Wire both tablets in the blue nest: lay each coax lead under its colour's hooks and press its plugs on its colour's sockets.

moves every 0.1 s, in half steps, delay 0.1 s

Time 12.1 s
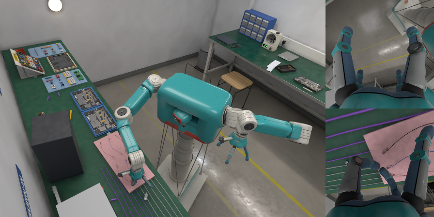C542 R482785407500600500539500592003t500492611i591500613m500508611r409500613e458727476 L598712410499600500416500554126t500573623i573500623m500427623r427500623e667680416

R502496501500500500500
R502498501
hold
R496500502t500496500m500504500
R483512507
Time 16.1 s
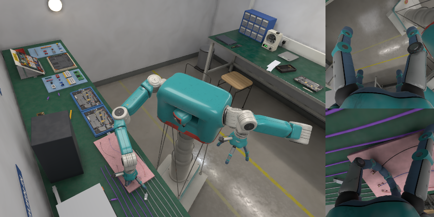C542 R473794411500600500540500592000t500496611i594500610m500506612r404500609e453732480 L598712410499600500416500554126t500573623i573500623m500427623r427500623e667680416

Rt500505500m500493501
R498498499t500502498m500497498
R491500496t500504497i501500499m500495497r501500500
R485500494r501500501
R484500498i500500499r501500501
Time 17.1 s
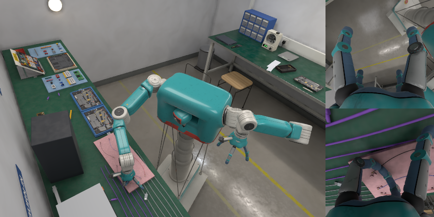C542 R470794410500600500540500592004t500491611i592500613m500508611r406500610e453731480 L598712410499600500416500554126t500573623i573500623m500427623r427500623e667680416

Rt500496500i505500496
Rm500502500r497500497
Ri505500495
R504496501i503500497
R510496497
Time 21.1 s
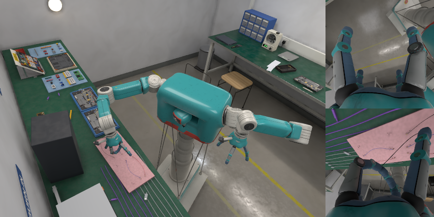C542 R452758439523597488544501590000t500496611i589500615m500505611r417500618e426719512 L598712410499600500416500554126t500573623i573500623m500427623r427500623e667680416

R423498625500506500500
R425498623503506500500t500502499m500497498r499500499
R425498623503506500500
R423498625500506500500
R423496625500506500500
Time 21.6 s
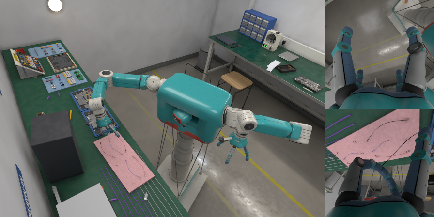C542 R429758476523596487549500587000t500496611i589500615m500505611r416500617e422711555 L598712410499600500416500554126t500573623i573500623m500427623r427500623e667680416

R425496623500506500500
R425498619502506501500
R429498609502506501500
R436496600
R447496585500504500500
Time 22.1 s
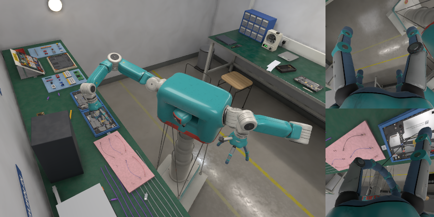C542 R410758506522597486554500584000t500496611i589500615m500505611r416500617e432693577 L598712411499600500416500554126t500573623i573500623m500427623r427500623e667680416

R457498570
R467504557500502500500
R475510541500502500500
R483518527502502501500
R491520516
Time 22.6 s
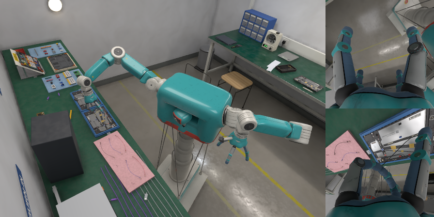C542 R402759520522596485556500583000t500496611i589500615m500505611r416500617e436687580 L598712411499600500416500554126t500573623i573500623m500427623r427500623e667680416

hold
hold
hold
hold
hold
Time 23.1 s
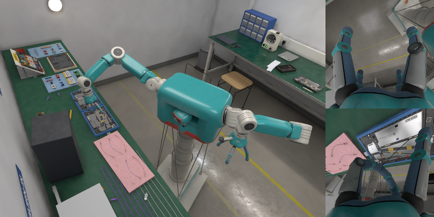C542 R401762521521597486556500583000t500496611i589500615m500505611r416500617e436688580 L598712411499600500416500554126t500573623i573500623m500427623r427500623e667680416

hold
hold
R498498506
R495498511
R490498517
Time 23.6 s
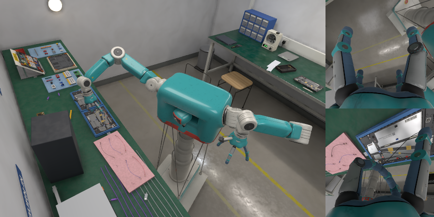C542 R401762522521597486556500583000t500496611i589500615m500505611r416500617e436688580 L598712410499600500416500554126t500573623i573500623m500427623r427500623e667680416

R490498520
R489498522
R488498521
R488502521
R490504520
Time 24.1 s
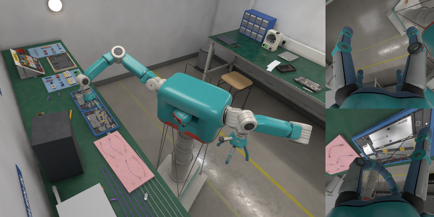C542 R398762527521597486556500583000t500496611i589500615m500505611r416500617e437686581 L598712411499600500416500554126t500573623i573500623m500427623r427500623e667680416

R492508519
R495512511
R508522499
R522534486
R526546470
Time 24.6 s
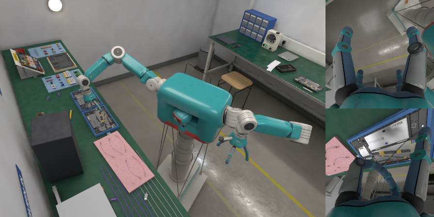C542 R398768528521597486556500583000t500496611i589500615m500505611r416500617e436687581 L598712411499600500416500554126t500573623i573500623m500427623r427500623e667680416

R523554460
R520558458500500503500
R518558461504500505500
R516552467510500514500
R515548472515500523500
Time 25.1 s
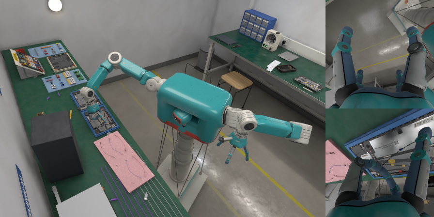C542 R403782519519598488556499583000t500496611i589500615m500505611r416500617e432696579 L598712411499600500416500554126t500573623i573500623m500427623r427500623e667680416

R514540480517500527500
R511530488515500523500
R505514493510500514500
hold
hold
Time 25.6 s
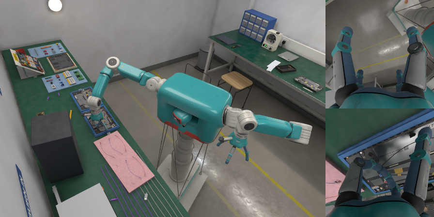C542 R405790515500600500556500583000t500496611i589500615m500505611r416500617e428704576 L598712410499600500416500554126t500573623i573500623m500427623r427500623e667680416

hold
hold
hold
R500506500
R500512500
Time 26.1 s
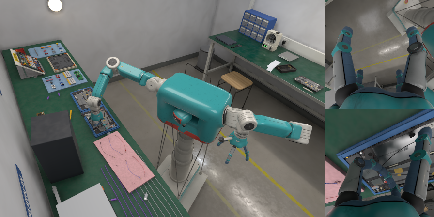C542 R405791515500600500556500583000t500496611i589500615m500505611r416500617e428705575 L598712411499600500416500554126t500573623i573500623m500427623r427500623e667680416

R500514500
R500510500
hold
hold
R502500501
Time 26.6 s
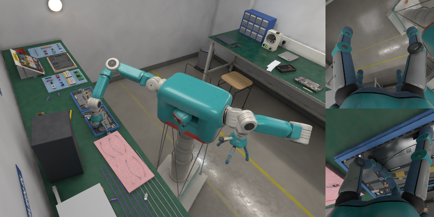C542 R405793515500600500556500583000t500496611i590500614m500505611r414500616e428706575 L598712411499600500416500554126t500573623i573500623m500427623r427500623e667680416

hold
hold
Rt500501499m500498499r501500501
R500498500t500501500i499500500m500499500r499500500
Rt500498500i499500500m500502500r501500500
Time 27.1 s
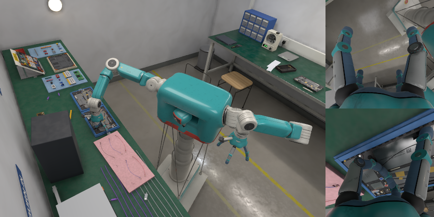C542 R405793515500600500556500583000t500496611i590500614m500505611r414500616e428706575 L598712411499600500416500554126t500573623i573500623m500427623r427500623e667680416

R500496500t500497500i500500501m500503500r501500500
R502484501t500495500i502500499m500505500r500500499
R499470504499502502500t500499500i503500498m500501500r500500501
R490464517499512502500t500499500i501500499r497500498
R478466538500528500500i502500498m500499500r494500496
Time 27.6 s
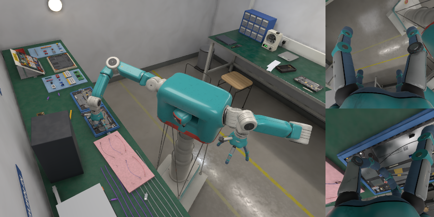C542 R405790515500600500557500582003t500492611i592500612m500509611r413500616e428704576 L598712410499600500416500554126t500573623i573500623m500427623r427500623e667680416

R460478570500550500500i503500497r493500495
R443490597500570500500i505500495r493500495
R438496608500576500500
R440496602499572502500r498500498
R454498578499558502500i505500496
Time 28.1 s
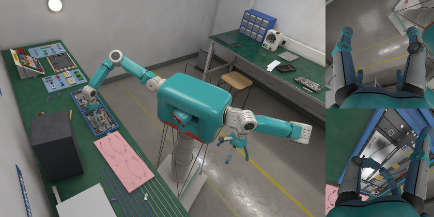C542 R392786537500600500592500539003t500492611i591500613m500508611r405500609e434693580 L598712411499600500416500554126t500573623i573500623m500427623r427500623e667680416

R470498552500538500500r499500499
R486498527500518500500i505500496r497500497
R496496509500506500500
Rr497500497
R500498500r498500498
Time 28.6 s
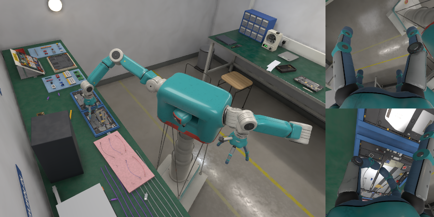C542 R386786547500600500599500515003t500492611i595500609m500508611r406500610e435691581 L598712411499600500416500554126t500573623i573500623m500427623r427500623e667680416

R500502497
R500518493500496500500
R500534490500494500500
R499536494
R500526497
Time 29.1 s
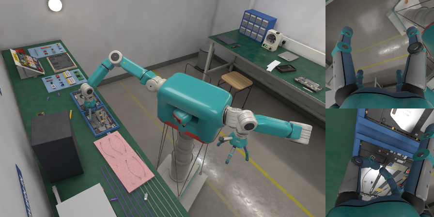C542 R386791546500600500598500518003t500492611i595500609m500508611r406500611e434694581 L598712411499600500416500554126t500573623i573500623m500427623r427500623e667680416

R500512500
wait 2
R502500501m500501500
hold
Rm500501501
R500500500
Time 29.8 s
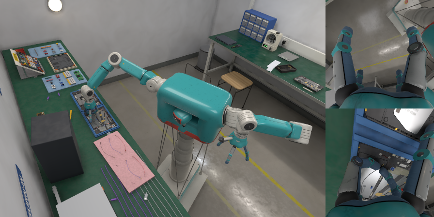C542 R386794545500600500598500518003t500492611i595500609m500508610r406500611e433697581 L598712411499600500416500554126t500573623i573500623m500427623r427500623e667680416

Rt500500501
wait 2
Rt500504501m500496501
Rt500505500
Rm500495500
Rt500502499i500500499m500496498r498500498
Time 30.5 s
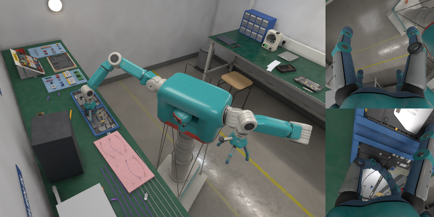C542 R386794545500600500598500518000t500496611i595500609m500505611r406500611e433697581 L598712411499600500416500554126t500573623i573500623m500427623r427500623e667680416

Rt500503497i498500502m500494496r501500501
Ri495500504r503500503
Rt500504497i495500504r504500503
Ri495500504r504500503
R500498500i495500504r504500503
R502490501i496500503r505500503
R502486501
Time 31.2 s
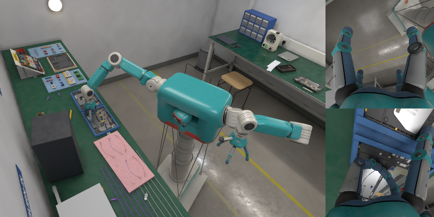C542 R386794545500600500598500518000t500496611i591500614m500505611r411500614e433697581 L598712410499600500416500554126t500573623i573500623m500427623r427500623e667680416

R500490500
Rr505500503
hold
Rr505500503
R496498499503496492500
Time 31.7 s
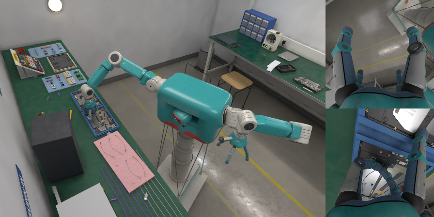C542 R386792545500600500598500518000t500496611i586500617m500505611r415500617e433696581 L598712411499600500416500554126t500573623i573500623m500427623r427500623e667680416

R488500496507490480500m500495496r503500502
R484504491508488471500t500503498i502500498
R483506490509486467500i503500498r502500501
R485504490507488473500m500495497r501500501
R491500489r501500500
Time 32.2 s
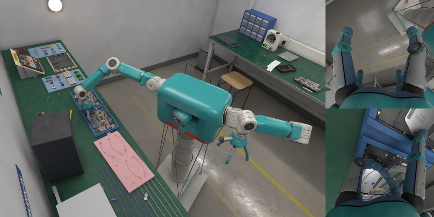C542 R383793544519598505595481526000t500496611i586500617m500505611r416500617e428708576 L598712410499600500416500554126t500573623i573500623m500427623r427500623e667680416

R494502491499498504500i502500499
R496506495496500519500r499500499
R498506499495502521500i501500499
R501504498496502512500
hold
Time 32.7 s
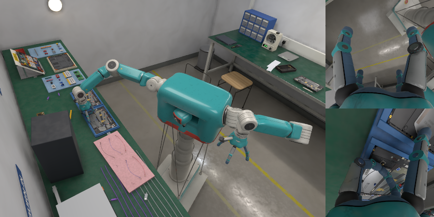C542 R382793542515599504594484530000t500496612i588500615m500505612r415500617e428709576 L598712411499600500416500554126t500573623i573500623m500427623r427500623e667680416

R498504499
hold
R500502500t500501499i501500500m500498498
R500500500t500501500m500499500
R500498500t500498500m500502500
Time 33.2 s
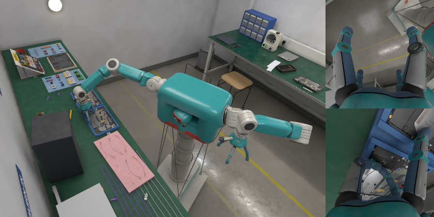C542 R382793542514599504594486530000t500496612i589500615m500505612r415500617e428708576 L598712411499600500416500554126t500573623i573500623m500427623r427500623e667680416

Rt500497500i501500499m500503500
R497492500500502503500t500499500i503500498m500501500
R493482500499502509500t500498500i500500501m500502500
R487478501496500517500t500490500i501500499m500510500r496500497
R479486502494500525500t500482500i503500498m500518500r492500495
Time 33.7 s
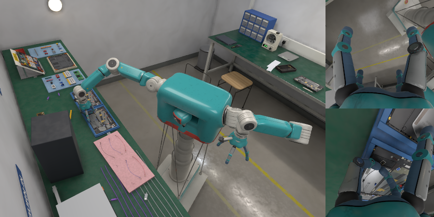C542 R381791542511599503595489529000t500493612i591500613m500507612r415500617e429706577 L598712410499600500416500554126t500573623i573500623m500427623r427500623e667680416

R474492501491500530500t500477502i505500496m500523501r492500494
R473496500490498532500t500484501i505500496r493500495
R480496500493498524500t500492500
R492496501496500512500
Ri501500499r497500497
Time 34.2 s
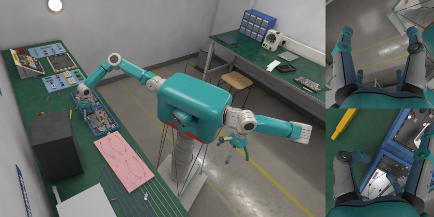C542 R374790542486599496594514530048t500469613i595500609m500530613r407500611e432698580 L598712411499600500416500554126t500573623i573500623m500427623r427500623e667680416

hold
R500498500
R500502500i501500499r498500498
R500512500
R502520501r498500498
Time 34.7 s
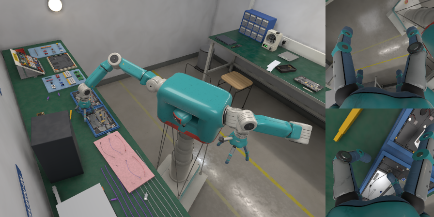C542 R374790542485599495594516529050t500469612i595500610m500532613r406500611e432698580 L598712411499600500416500554126t500573623i573500623m500427623r427500623e667680416

R503520502
R503522502m500501501
R502528504r498500498
R500528503m500504505
Rm500506507
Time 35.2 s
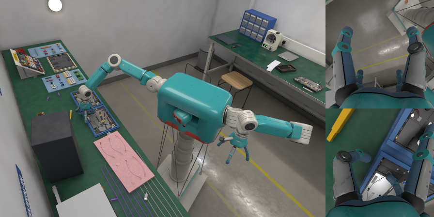C542 R375794542485599495594515529046t500468612i595500610m500527606r408500612e431701580 L598712411499600500416499554126t500573623i573500623m500427623r427500623e667680416

Rm500507509r498500498
Rm500509510
Rm500510511r498500498
R499510502m500512512r498500498
R499492502m500513512
R509478491499506502500m500514510
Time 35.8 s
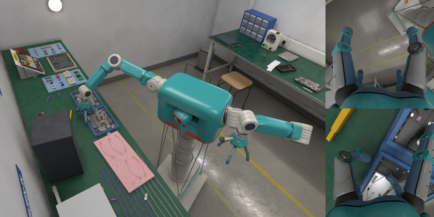C542 R374793542485599495594515529046t500468612i595500610m500527609r410500613e431701580 L598712411499600500416499554126t500573623i573500623m500427623r427500623e667680416

R529470474499516502500m500513507r496500497
R552470448500530500500m500505501
R572482423500544500500m500495495r496500496
R584496410500552500500m500492494r497500497
R585498408500554500500m500494495r497500497
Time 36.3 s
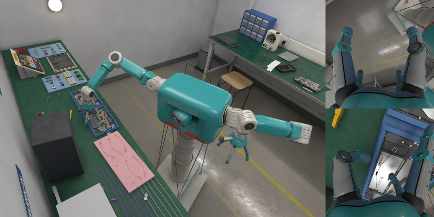C542 R385787532485599499598515509056t500469612i595500610m500538617r407500612e432696580 L598712411499600500416500554126t500573623i573500623m500427623r427500623e667680416

R571502425499544502500r496500496e480534476
R546512452499530502500t500499501
R525514476500518500500t500499500
R510508493t500500499
hold
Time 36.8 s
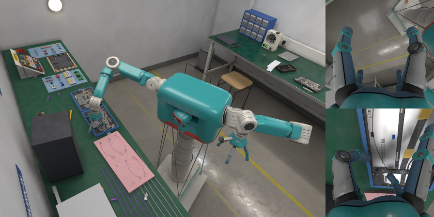C542 R400789515484599504596516475051t500468613i595500610m500532612r408500612e428705575 L598712410499600500416500554126t500573623i573500623m500427623r427500623e667680416

hold
R500508500498500499500
R500518500
R502520501
R502520501
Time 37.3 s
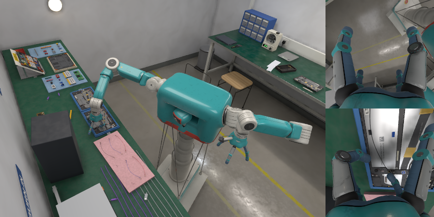C542 R400792514485599504596515475050t500468612i595500610m500531611r408500612e428706574 L598712411499600500416500554126t500573623i573500623m500427623r427500623e667680416

R502524501
R500528503m500504505
R498524503m500506507
Rm500508510
Rm500510511
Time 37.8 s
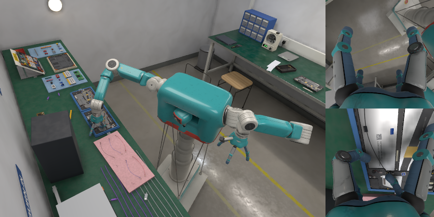C542 R402794514486599503596515475045t500468612i595500610m500526605r408500612e427708574 L598712411499600500416499554126t500573623i573500623m500427623r427500623e667680416

Rm500512512
Rm500514512
R495516504t500505499m500505509
R496500502m500500506
R500480500m500499505
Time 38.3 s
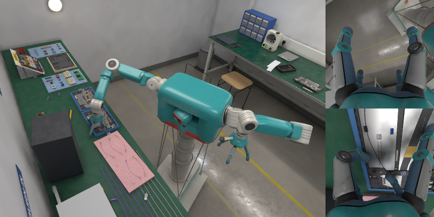C542 R402793514486599503596514475043t500469612i595500610m500526607r408500612e427707574 L598712411499600500416499554126t500573623i573500623m500427623r427500623e667680416

R511462488502496501500t500506500m500498502
R529450469501488498500m500495500
R556458442500478493500t500504500m500495499
R576472417499470487500t500503500m500495500
R586478404499466484500t500503500m500495500
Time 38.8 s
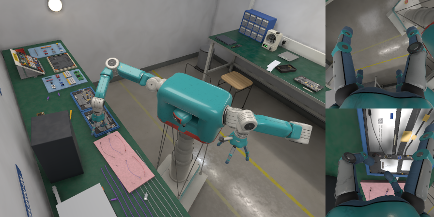C542 R408785507488599503598512484032t500477611i595500610m500522611r408500612e427706572 L598712411499600500416500554126t500573623i573500623m500427623r427500623e667680416

R590478402500464486500t500503500m500495500
R590482402500462490500t500504500m500495500
R591486400499462492500t500504500m500495500e485548401
R591492400499464494500t500504500m500495500
R591494400500464497500t500504500m500495500
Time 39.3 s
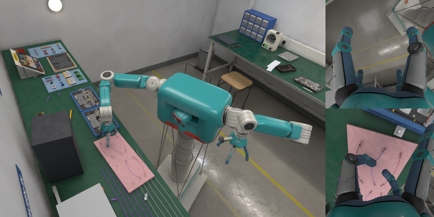C542 R432780480499600500598501518020t500482611i595500610m500515611r408500612e421720551 L598712411499600499416500554126t500573623i573500623m500427623r427500623e667680416

R592498401498464499500t500504500m500495500
R592498401498462499500t500504500m500496500
R591498400500462500500t500505500
R591498400500464500500t500500499m500499499
R590502405500466500500t500502498i499500500m500496497r498500498
